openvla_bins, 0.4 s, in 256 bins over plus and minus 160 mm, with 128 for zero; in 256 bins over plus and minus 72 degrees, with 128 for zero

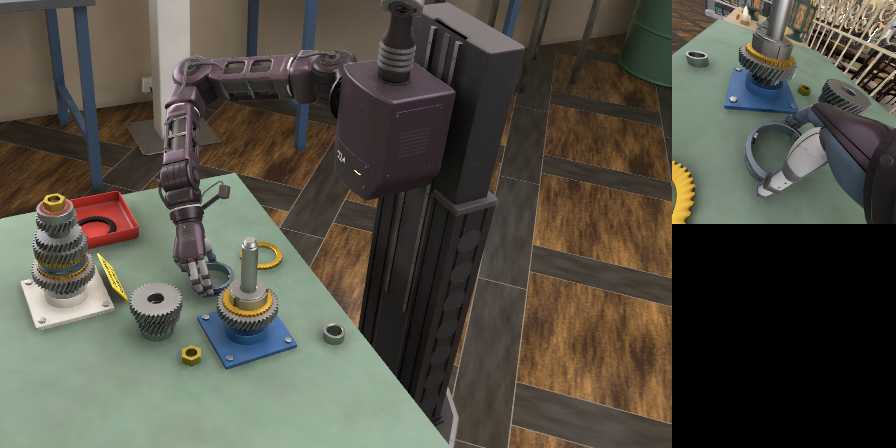R -246 104 1495, 28 81 52, -3 55 -83, 81, tips 12 -8 104, 20 86 105, 5 84 105, -8 36 48, -19 35 43. Base. Camera 992, 10 -81 -58

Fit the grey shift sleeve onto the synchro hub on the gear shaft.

134 80 94 128 128 128 209 129 129 128 128 128 128 128 128 128 128 128 128 128 128 128 128 128 128
